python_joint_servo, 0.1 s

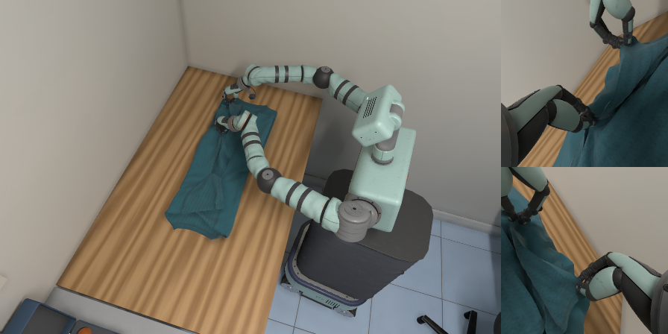R joints 88 51 -68 60 93 -59 27, 736 -232 899, 6 -4 -100, 95 32 4, 0, tips 13 37 102, 17 48 105, 3 46 104. L joints 93 11 -65 50 54 -69 78, 706 -78 878, 20 -3 -98, -97 14 -21, 0, tips 12 -33 105, 18 -43 105, 5 -43 106. Torso joints 176. Base. Camera 250 791 2061, 18 -52 -83, -91 -40 5
right.servo_j([1.534, 0.884, -1.183, 1.042, 1.619, -1.021, 0.475])
right.gripper.move(0.000)
right.move_thumb(0.013, 0.037, 0.102)
right.move_index(0.017, 0.048, 0.105)
right.move_middle(0.003, 0.046, 0.104)
left.servo_j([1.619, 0.201, -1.136, 0.871, 0.944, -1.207, 1.368])
left.gripper.move(0.000)
left.move_thumb(0.012, -0.033, 0.105)
left.move_index(0.018, -0.043, 0.105)
left.move_middle(0.005, -0.043, 0.106)
torso.move(0.176)
base.move(0.000, 0.000, 0.000)

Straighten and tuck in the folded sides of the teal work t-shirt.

right.move_thumb(0.015, 0.050, 0.096)
right.move_index(0.017, 0.036, 0.100)
right.move_middle(0.003, 0.043, 0.103)
left.servo_j([1.619, 0.201, -1.135, 0.871, 0.945, -1.207, 1.367])
left.gripper.move(0.017)
left.move_thumb(0.012, -0.024, 0.104)
left.move_index(0.018, -0.057, 0.105)
left.move_middle(0.003, -0.055, 0.104)
base.move(0.000, 0.000, -0.001)
